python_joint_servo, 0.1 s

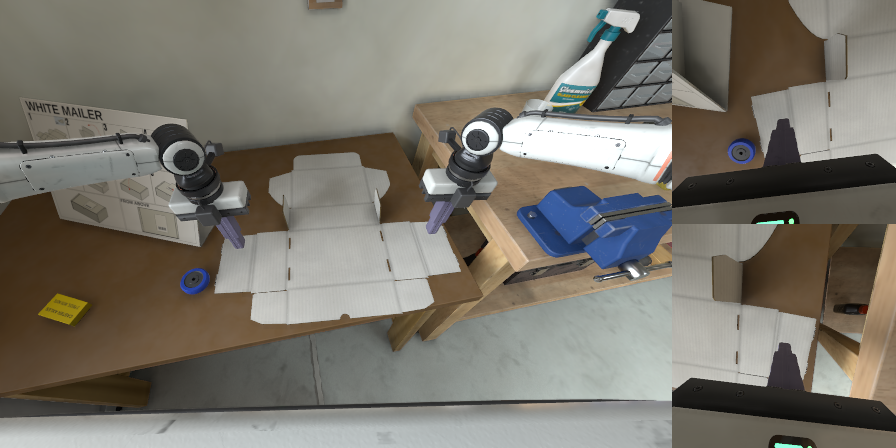R joints 86 42 -105 85 91 -70 39, 513 -240 63, 0 5 -100, 7 -100 -5, 0. L joints 86 44 -105 94 87 -70 55, 483 215 62, 1 -6 -100, 7 -100 6, 0. Torso joints 390. Base. Head -1 53. Camera 144 -1 571, 60 -1 -80, -2 -100 0
right.servo_j([1.503, 0.737, -1.831, 1.483, 1.586, -1.228, 0.676])
right.gripper.move(0.000)
left.servo_j([1.496, 0.761, -1.830, 1.643, 1.520, -1.215, 0.961])
left.gripper.move(0.000)
torso.move(0.390)
base.move(0.000, 0.000, 0.000)
head.move(-0.022, 0.924)

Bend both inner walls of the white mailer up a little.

right.servo_j([1.483, 0.797, -1.851, 1.471, 1.535, -1.233, 0.622])
left.servo_j([1.481, 0.839, -1.855, 1.663, 1.468, -1.229, 0.921])
